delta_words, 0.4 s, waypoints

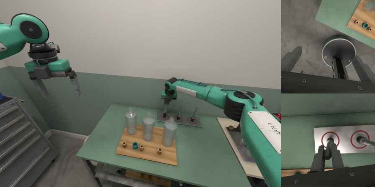R 209 535 695, 1 96 26, 100 1 -7, 14. L -301 222 350, 0 100 0, 100 0 6, 110. Base. Camera 701, 0 54 84, 100 0 0

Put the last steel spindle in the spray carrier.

R right 1 down 23 tipnear 1 close 14 L right 0 B500500500
